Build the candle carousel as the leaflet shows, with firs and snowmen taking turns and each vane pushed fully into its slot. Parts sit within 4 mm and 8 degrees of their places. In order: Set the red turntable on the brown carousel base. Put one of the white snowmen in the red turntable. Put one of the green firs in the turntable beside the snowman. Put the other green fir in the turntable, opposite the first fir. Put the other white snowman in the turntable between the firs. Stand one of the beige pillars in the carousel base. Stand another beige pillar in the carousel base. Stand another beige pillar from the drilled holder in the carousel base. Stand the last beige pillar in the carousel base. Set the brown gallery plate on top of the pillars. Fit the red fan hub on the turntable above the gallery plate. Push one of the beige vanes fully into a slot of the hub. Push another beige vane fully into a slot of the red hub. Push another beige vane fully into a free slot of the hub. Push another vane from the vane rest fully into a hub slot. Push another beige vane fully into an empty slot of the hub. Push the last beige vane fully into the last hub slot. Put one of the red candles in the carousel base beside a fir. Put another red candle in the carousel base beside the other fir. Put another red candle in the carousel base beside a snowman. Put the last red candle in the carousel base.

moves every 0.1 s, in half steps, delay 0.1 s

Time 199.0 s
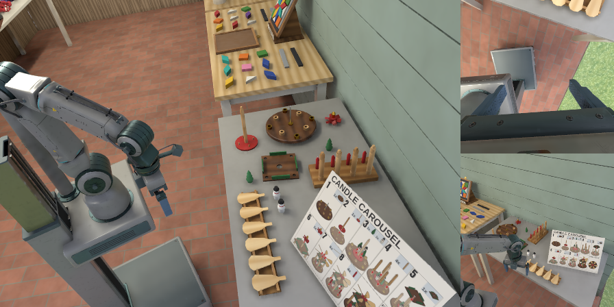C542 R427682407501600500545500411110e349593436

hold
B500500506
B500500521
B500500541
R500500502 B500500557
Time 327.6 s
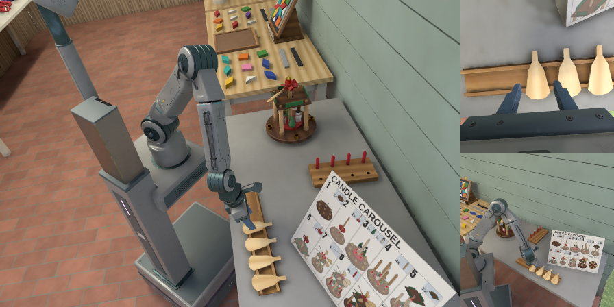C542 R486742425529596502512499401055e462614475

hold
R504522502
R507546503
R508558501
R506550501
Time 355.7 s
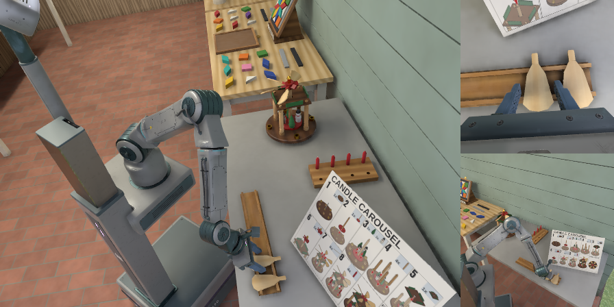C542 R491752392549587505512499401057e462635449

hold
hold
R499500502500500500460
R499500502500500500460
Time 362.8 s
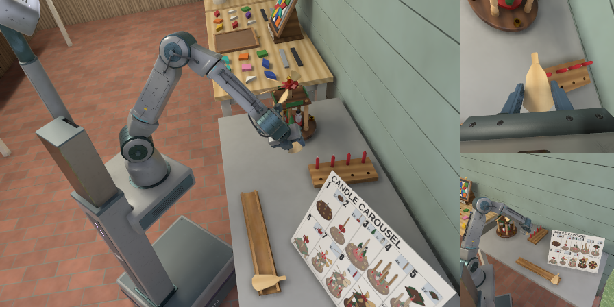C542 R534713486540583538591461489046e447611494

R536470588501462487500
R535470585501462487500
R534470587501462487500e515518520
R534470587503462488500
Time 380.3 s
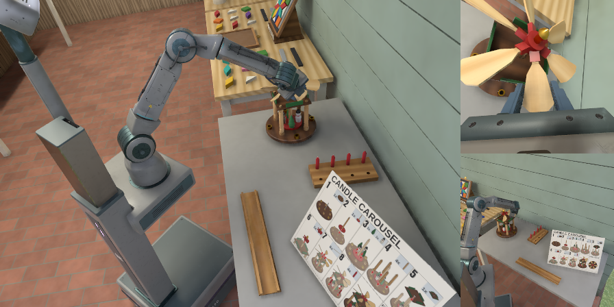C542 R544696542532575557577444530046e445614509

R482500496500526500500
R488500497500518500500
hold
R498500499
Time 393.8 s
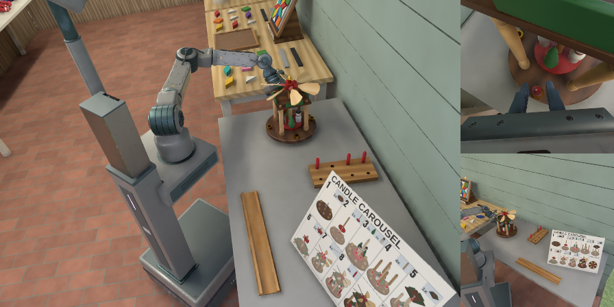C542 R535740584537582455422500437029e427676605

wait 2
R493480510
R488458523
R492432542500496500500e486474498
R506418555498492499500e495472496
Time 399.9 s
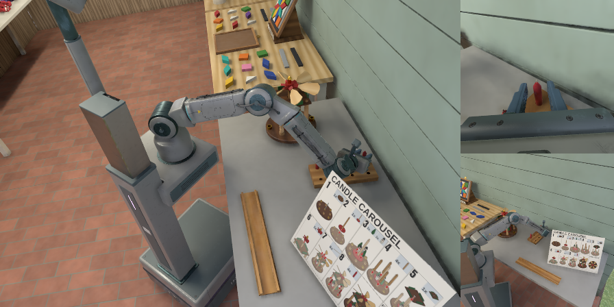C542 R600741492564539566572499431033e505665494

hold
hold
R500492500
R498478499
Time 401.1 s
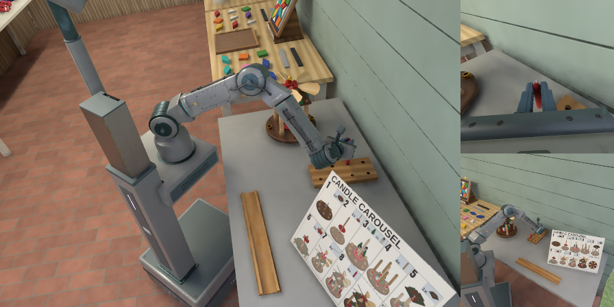C542 R584730503558539571578499437012e500649501

R406498570500482500500
R408498571500482500500
R409500573502482501500
R408498575501482503500
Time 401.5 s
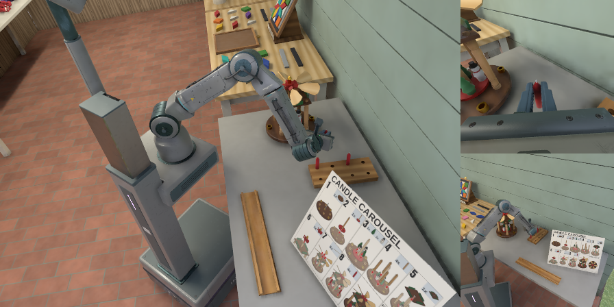C542 R565730517550539577585498447012e496639508

R409498573499482502500
R412498571500482500500e479472537
R424500563500484500500
R444502547500488500500
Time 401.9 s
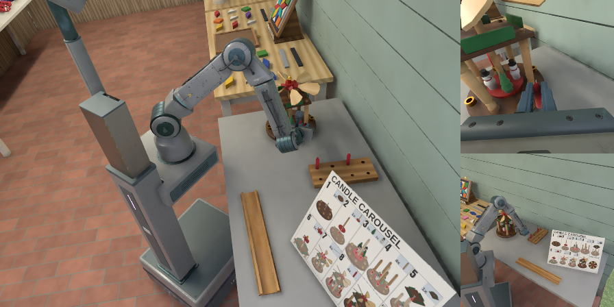C542 R547729532540539583590499457012e491631514

R466500529
hold
R497500503
hold
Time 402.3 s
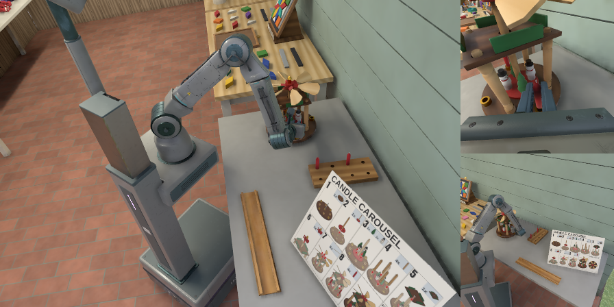C542 R541730537537539584592499460012e489629518

hold
R500508500502500501500
R500518500504500500500
R502522501
R502518501
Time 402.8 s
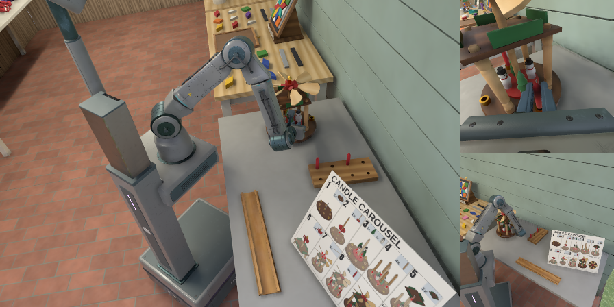C542 R541732537537538585592500460012e490631517

hold
R499506502
hold
hold
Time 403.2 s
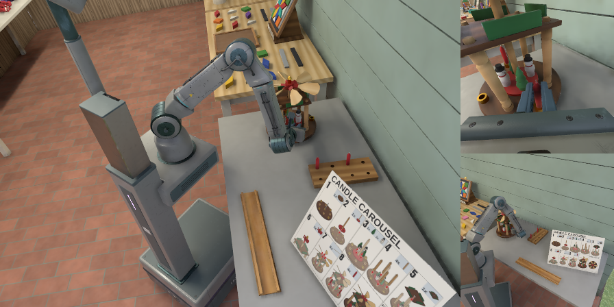C542 R541734537537538585592500460012e492633517

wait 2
R501510503
R499518502
R501516503
hold
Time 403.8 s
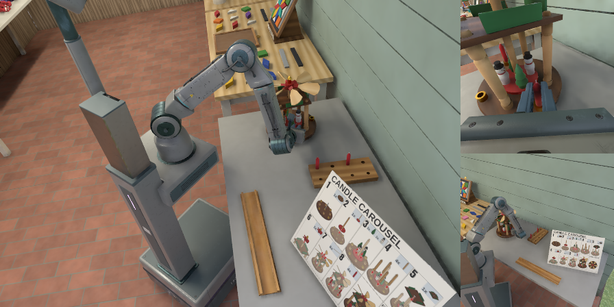C542 R541736537537538585592500460012e493634517

hold
R501502503500500500518
hold
R500502500
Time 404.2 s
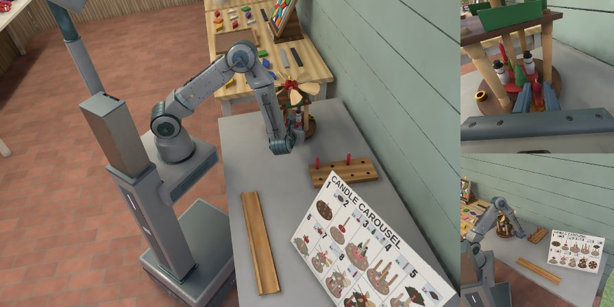C542 R541736538537538585592500460030e493635517

hold
hold
hold
R493494486
R489486467
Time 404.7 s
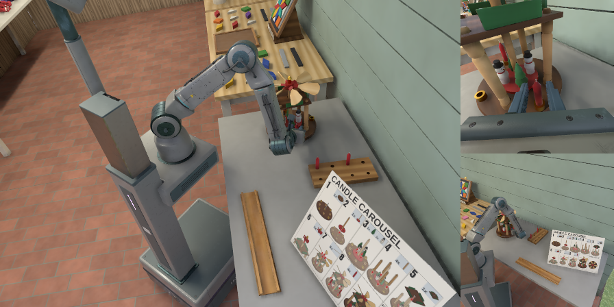C542 R541736537537538585592500460030e493635517

R490476439497500501500
R494472419494502504500
R504472406489502506500
R515474402487504505504
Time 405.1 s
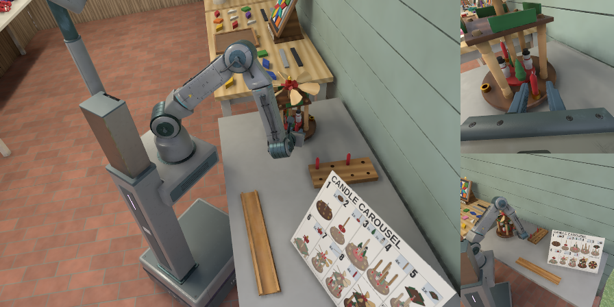C542 R539732526537540584592500460030e491632512

R522474400484504506500
R522474400484504506500
R524474401484504506500e496498479
R526476402486504507500e501504478
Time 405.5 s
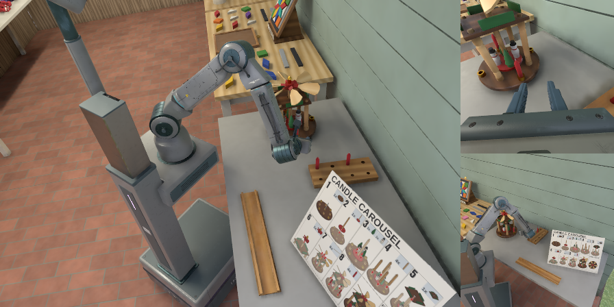C542 R543727506537550578591500457034e489629505

R525476404486504507500e502506477
R521476409486504507500
R516482428487504505500
R512488453492502503500
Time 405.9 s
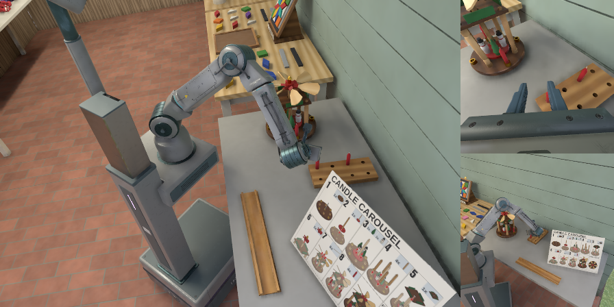C542 R548721486536559572589500455034e489630500

R506494476496502500500
hold
hold
hold
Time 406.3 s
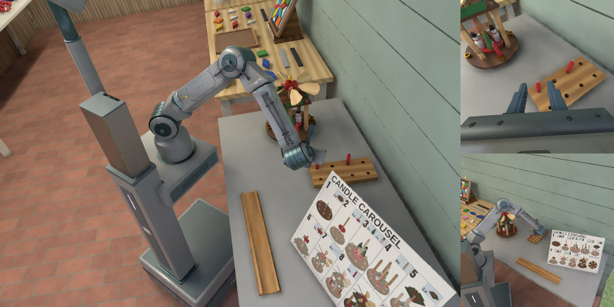C542 R549720479537563569589499454034e489630498

hold
Re492492483
Re480482467
Re473478457
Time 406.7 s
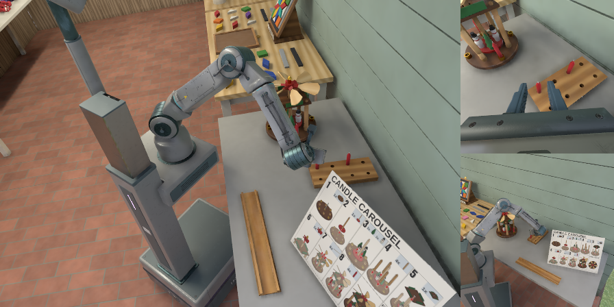C542 R549720480537563569589499454034e488630498

Re472480455
Re472482455
Re473486457
R500498500
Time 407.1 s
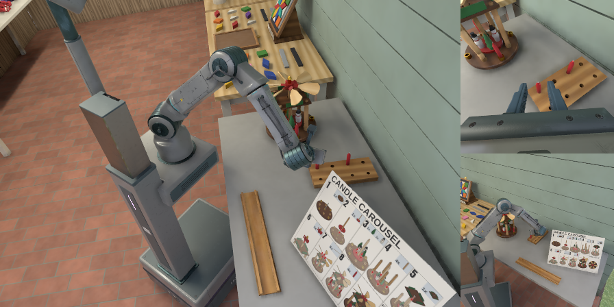C542 R549720479537563569589499454034e483625489

hold
hold
hold
hold
R498514495505500498500
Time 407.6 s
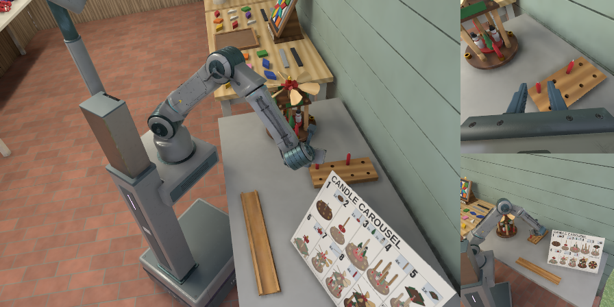C542 R549720479537563569589499454034e481624486

R495534491511500496500
R495562487516500494500
R496578489517498490500
R500568500514500493500
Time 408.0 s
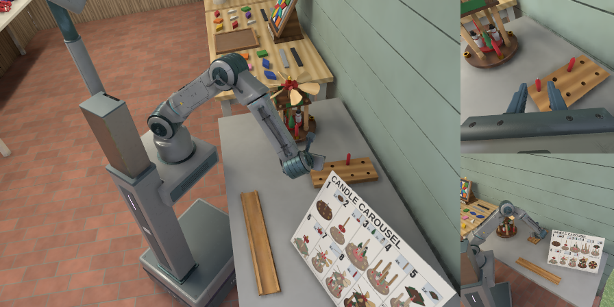C542 R548726478538557572589499454034e483630481

R506546511508500497500
R517534536
R527538553
R528536556
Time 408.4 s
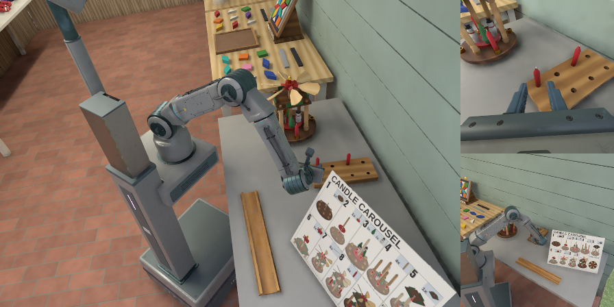C542 R550738480539551577589500454034e488640476

R521528542
R512514523
hold
hold
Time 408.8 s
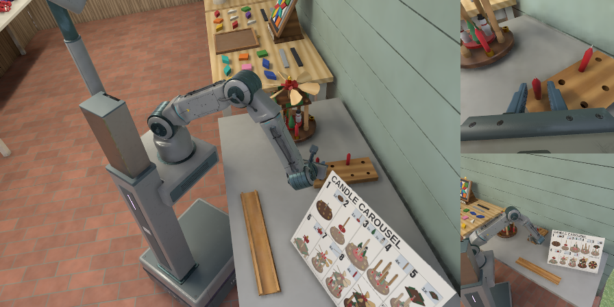C542 R554744489539551577589500455034e492643479

hold
hold
R500500500
R500500500501500498466
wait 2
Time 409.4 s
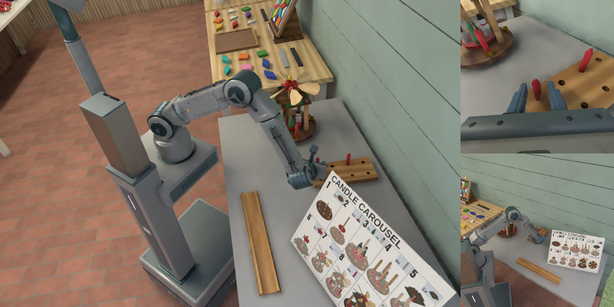C542 R554744490540551576589499454026e492643479

hold
R500492500
R500478500
R500464504
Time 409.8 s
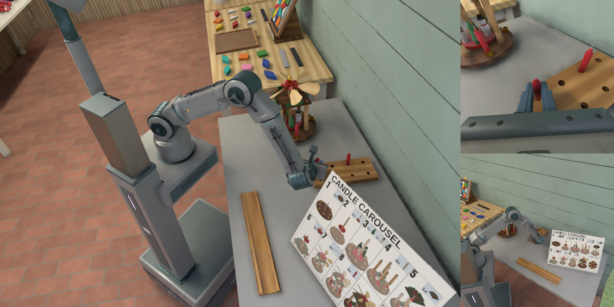C542 R554743489540550577589499454012e491643479

R502460510500498500500
R505464533499490502500
R511472564499478502500
R517482595500468500500
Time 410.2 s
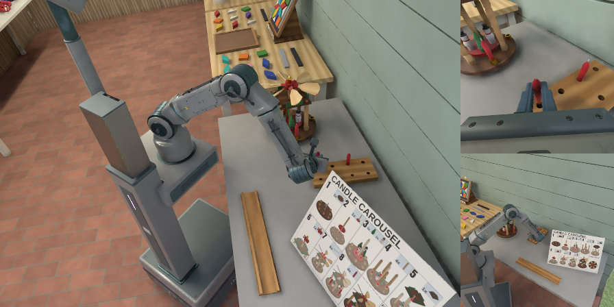C542 R555736492538551577590499456012e489638482

R520490609500464500500
R520496614500462500500
R519496615500462500500
R517496615500462500500
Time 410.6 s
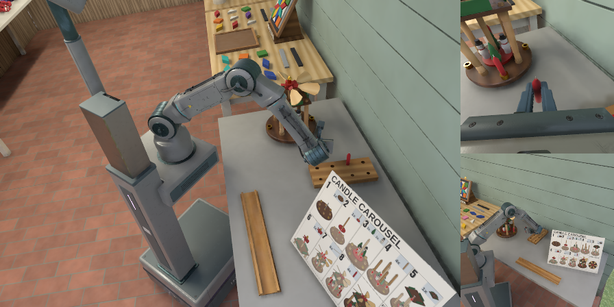C542 R559733513518551584598500480012e494640491

R515498616500462500500
R510498616500462500500e527538562
R506498616500462500500e526540566
R500498614500462500500
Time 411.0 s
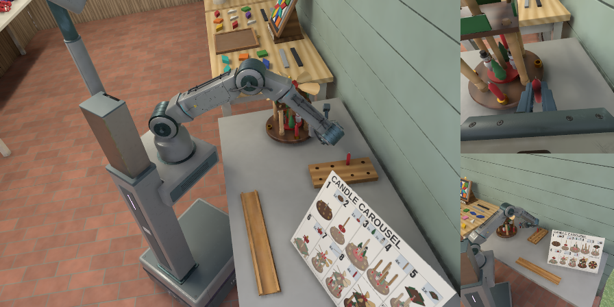C542 R562733537494551586600500507012e499647502

R497498610500462500500
R495498596500466500500
R492498573500474500500
R492498542500484500500
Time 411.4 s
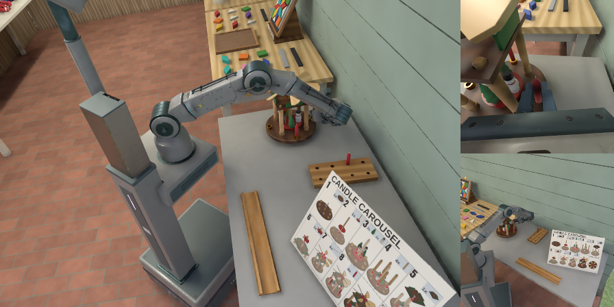C542 R562733560471551581594500534012e504656515

R497500516
hold
R500500500
hold
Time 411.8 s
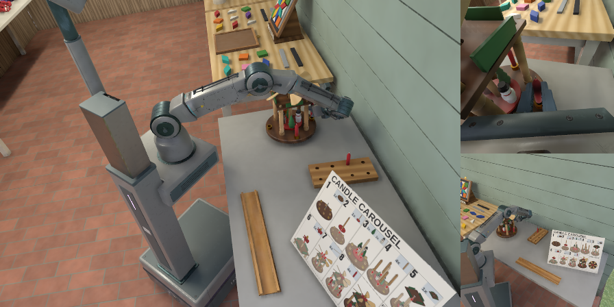C542 R561733565465551578592500540012e504659518

R500504500501500498500
R500514500
R500522500501500498500
R500522500
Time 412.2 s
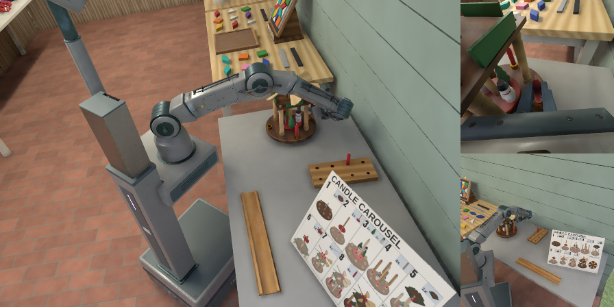C542 R561734565466551579592499540012e505659518

R500520500
R501520498
R500516500
hold
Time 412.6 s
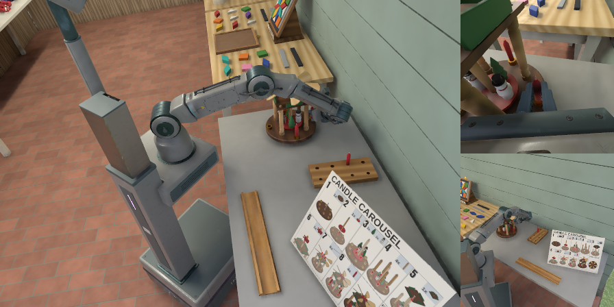C542 R561738565466551579592499540012e505662518

hold
R500502500500500500518
hold
hold
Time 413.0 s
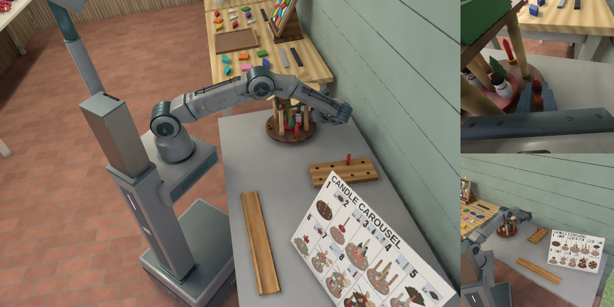C542 R561739565466551579592499540029e506663517

hold
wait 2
R508488482
R516472463498498499500
R530448448490496493500
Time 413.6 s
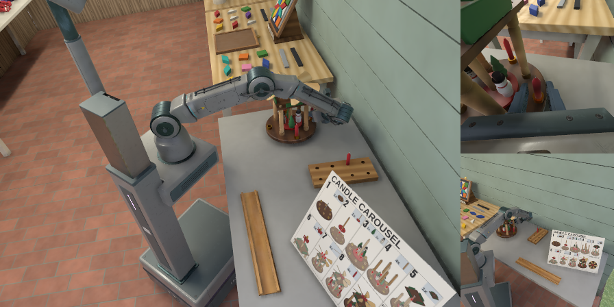C542 R562738563466551579591499540030e506663517

R537430451481494489500
R537422466472494485500
R532426488465492485470
R523434508464490482500
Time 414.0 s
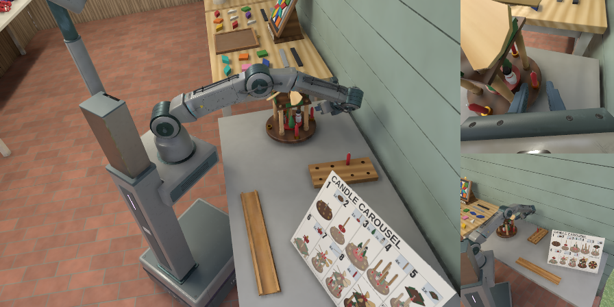C542 R569724554468565569590498544028e505659515

R516444522464490482500
R510454533465490480500
R505458544463490479500
R499464552463492479500e469464576
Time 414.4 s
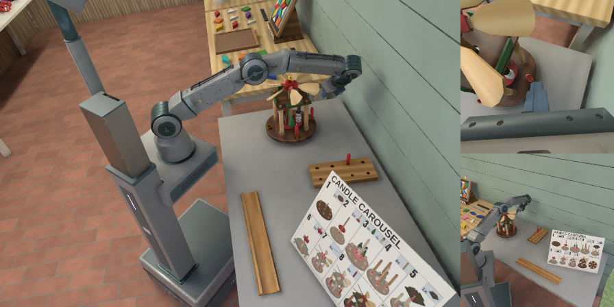C542 R572713559473584547586499551000e501652525

R494470559466492478500
R488474562466490478500
R486476562466490478500
R481480562466492478500
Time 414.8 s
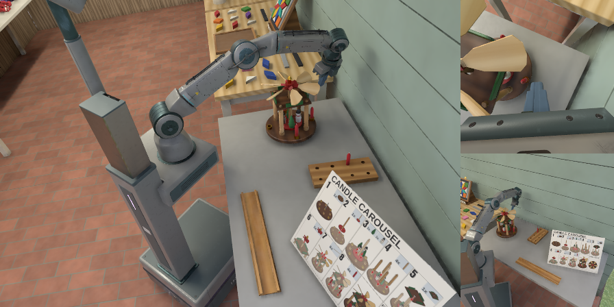C542 R571706572485596523582499557000e494645540

R481482557468492477500
R482484545474492480500
R484488530480494487500
R492496514490498493500
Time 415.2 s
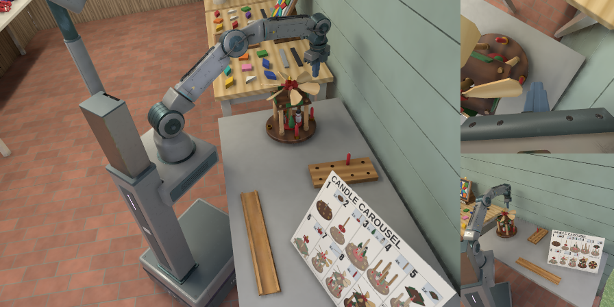C542 R567702582499600503579499561000e485640553

hold
hold
hold
R492498494
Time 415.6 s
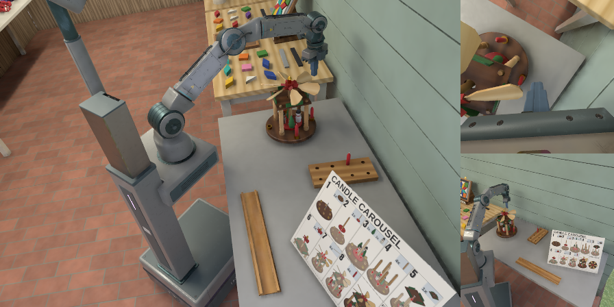C542 R566702583500600500579500562000e483639556

R484498486
R482494486
R489492491
R493490495
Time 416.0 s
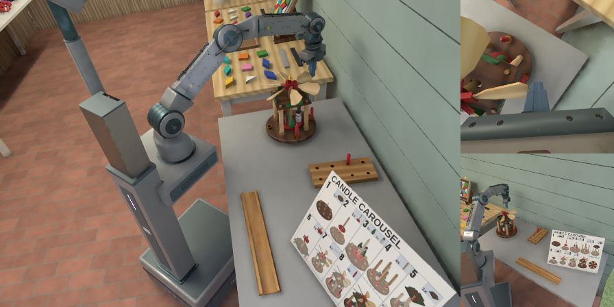C542 R564701581501600500579500562000e480635556

R493490495
hold
R498496499
R500498500
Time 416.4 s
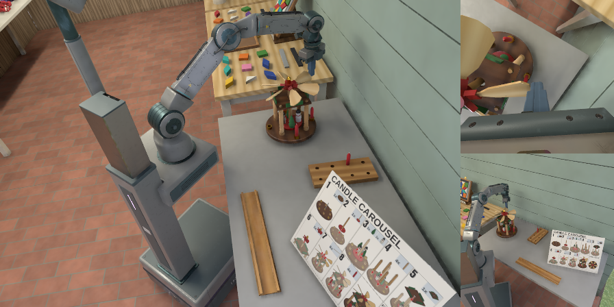C542 R563700581501600500579499562000e479633555

R502498501
R504500502
R503500503
R503500503
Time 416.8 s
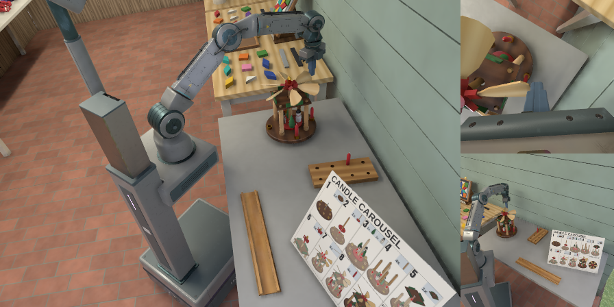C542 R564700581500600500579500562000e479633555

R505500504
R508500506
R512502507
R508500506
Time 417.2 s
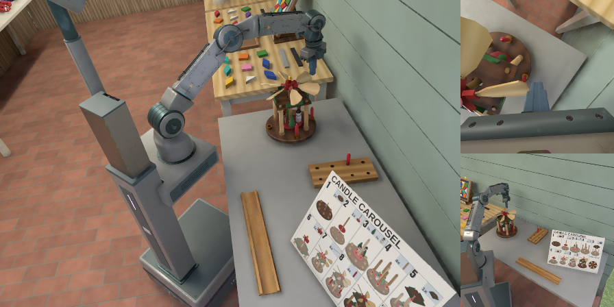C542 R565700582500600500579500562000e480635555

hold
hold
hold
R493482506500508500500
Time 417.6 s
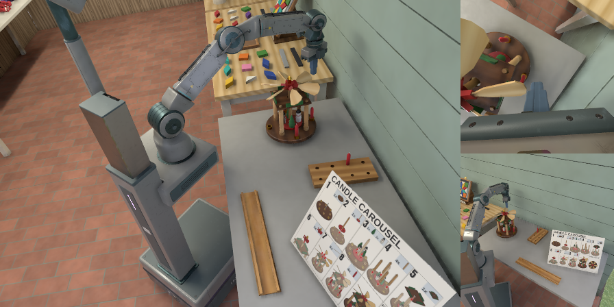C542 R566700582500600500579500562000e482637555

R484466512500516500500
R460460526498526499500
R438472536498532499500e443458530
R417494544500536500500e424450534
